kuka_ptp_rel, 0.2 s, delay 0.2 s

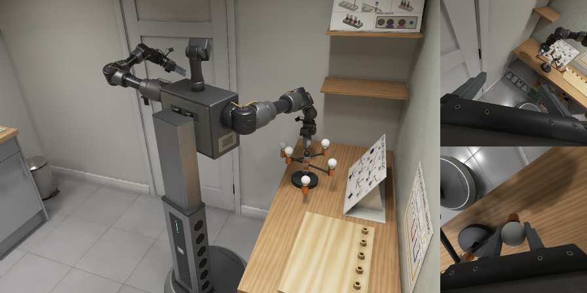R joints 89 7 -130 45 -58 27 -138, 672 -223 141, 0 0 -100, 100 7 0, 43. L joints 68 110 -47 112 -50 43 -92, 389 509 518, 59 -59 -56, -64 -76 13, 110. Torso joints 872. Base. Camera -938 -1141 1186, 60 62 -50, 69 -72 -5

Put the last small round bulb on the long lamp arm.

R: PTP_REL {A1 -2.01, A2 0.01, A3 6.75, A4 -3.23, A5 -4.41, A6 -4.72, A7 20.40}
R: GRIP(37.4)
